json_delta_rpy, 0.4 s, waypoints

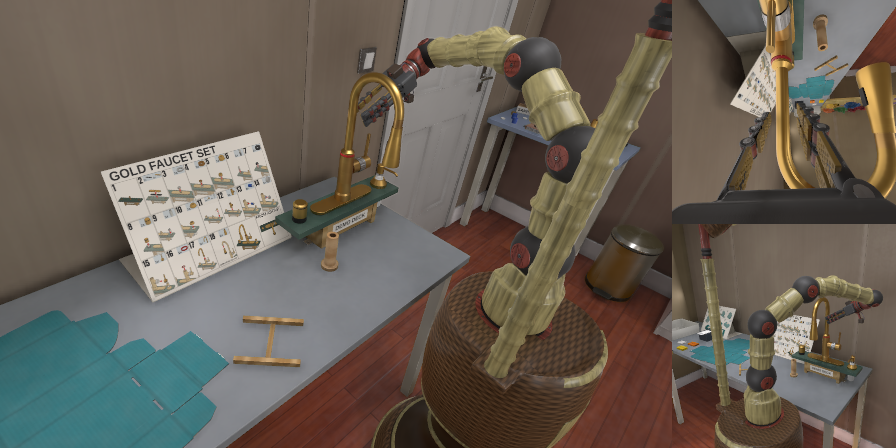R 627 -11 394, 8 84 -53, -100 9 -2, 43. Base. Camera -162 857 818, 57 -59 -57, -67 -74 9

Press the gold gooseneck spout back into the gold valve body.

{"arm": {"position": {"x": -5.1, "y": -59.4, "z": 36.1}, "rotation": {"roll": 0.0, "pitch": 0.0, "yaw": 0.1}, "grip": 0.52}, "base": {"forward": 0.0, "left": 0.1, "turn_left": 0.0}}
